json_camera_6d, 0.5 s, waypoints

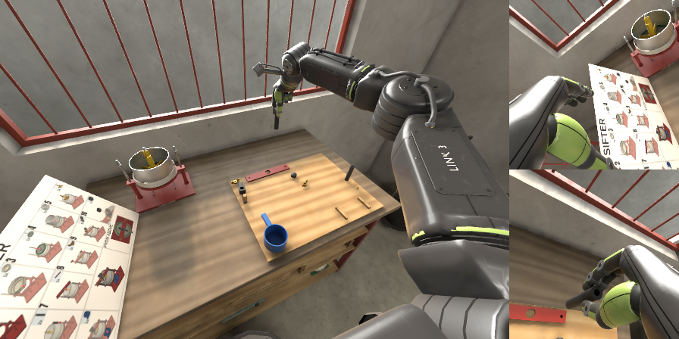R 87 -216 701, -1 73 68, -9 -68 73, 9, tips 15 34 124, 24 59 126, 7 57 125, -10 43 56, -22 42 51. L -440 74 253, 0 73 68, 48 59 -64, 96, tips 15 12 123, 21 -106 124, 4 -106 125, -13 -107 122, -28 -104 102. Base. Head -19 42. Camera 640, 0 -74 -67
{"right": {"position": [0.087, -0.216, 0.701], "rotation": [-0.996, 0.054, -0.075, -0.092, -0.679, 0.729], "gripper": 0.009, "thumb": [0.015, 0.034, 0.124], "index": [0.024, 0.059, 0.126], "middle": [0.007, 0.057, 0.125], "ring": [-0.010, 0.043, 0.056], "little": [-0.022, 0.042, 0.051]}, "left": {"position": [-0.440, 0.074, 0.253], "rotation": [0.875, -0.326, 0.358, 0.484, 0.595, -0.641], "gripper": 0.096, "thumb": [0.015, 0.012, 0.123], "index": [0.021, -0.106, 0.124], "middle": [0.004, -0.106, 0.125], "ring": [-0.013, -0.107, 0.122], "little": [-0.028, -0.104, 0.102]}, "base": [0.000, 0.000, 0.000], "head": [-0.330, 0.732]}

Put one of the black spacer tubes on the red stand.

{"right": {"position": [0.083, -0.216, 0.700], "rotation": [-0.996, 0.056, -0.074, -0.092, -0.679, 0.729], "gripper": 0.000, "thumb": [0.016, 0.042, 0.122], "index": [0.023, 0.054, 0.124], "middle": [0.006, 0.054, 0.124], "ring": [-0.010, 0.043, 0.057], "little": [-0.022, 0.042, 0.051]}, "left": {"position": [-0.443, 0.076, 0.252], "rotation": [0.875, -0.328, 0.357, 0.485, 0.595, -0.641], "gripper": 0.096, "thumb": [0.015, 0.012, 0.123], "index": [0.021, -0.106, 0.124], "middle": [0.004, -0.106, 0.125], "ring": [-0.013, -0.107, 0.122], "little": [-0.028, -0.104, 0.102]}, "base": [0.003, 0.045, 0.222], "head": [-0.330, 0.732]}
